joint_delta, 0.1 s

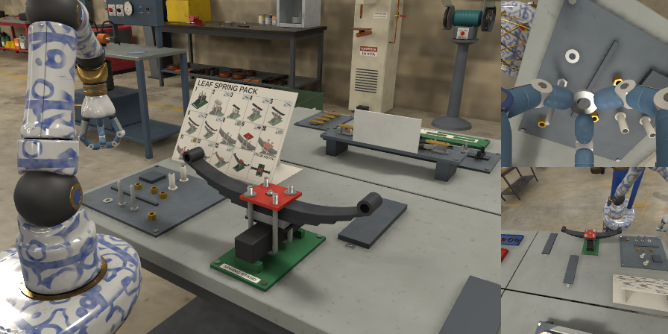R joints -33 20 13 98 -5 62 51, 387 308 1022, 0 0 -100, 100 -6 0, 20, tips 0 -19 132, 16 9 132, -15 8 132. Torso joints 528. Base. Camera -306 -750 1441, 73 57 -38, 61 -79 -2

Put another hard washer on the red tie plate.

R554463483520514520440485t500503498i496496497m505497497 B500500500
